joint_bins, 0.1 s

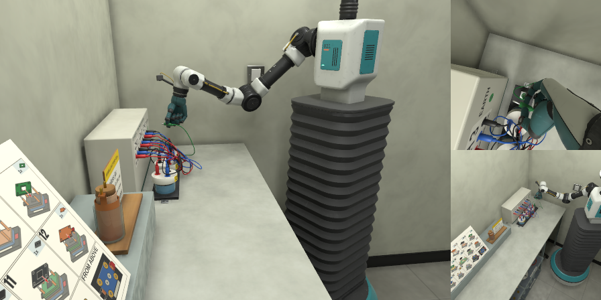R joints 31 27 84 21 -103 136, 547 -433 158, 62 32 -71, -47 -57 -67, 0, tips 19 35 106, 21 55 108, 6 45 63, -10 43 56, -22 42 51. Torso joints 452. Base. Camera 1144 777 512, -56 -76 -33, -80 60 0

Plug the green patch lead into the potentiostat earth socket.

131 127 121 127 132 125 0 128 130 126 128 126 127 128 128 128 128 128 128 128 128 128 128 128 128 128
